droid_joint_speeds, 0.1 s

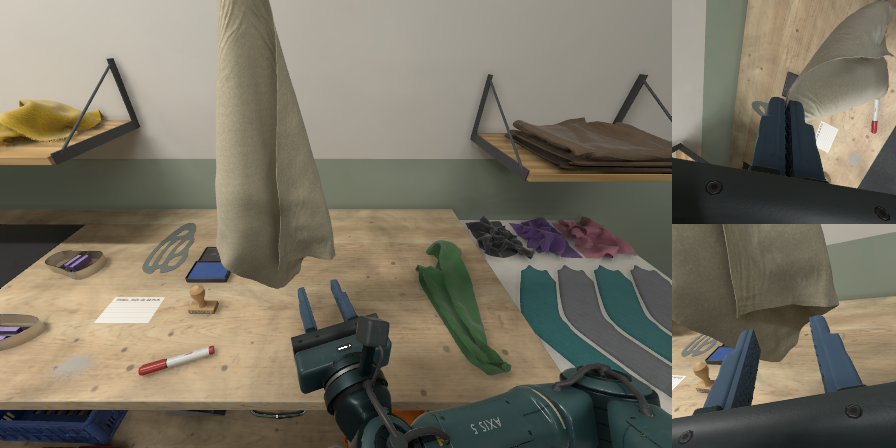R joints 46 23 -90 133 -41 -87 -104, 396 24 888, 95 32 0, 32 -95 0, 40. L joints 143 14 -97 56 109 -102 132, 504 107 1267, 49 1 -87, -87 0 -49, 2. Torso joints 503. Base. Head 0 34. Camera 118 0 1203, 83 0 -56, 0 -100 0

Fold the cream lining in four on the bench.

[0.00, 0.00, 0.00, 0.00, 0.00, 0.00, 0.00, 0.64, 0.00, 0.00, 0.00, 0.00, 0.00, 0.00, 0.00, 1.00, 0.000, 0.000, 0.000, 0.00, 0.00, 0.00]
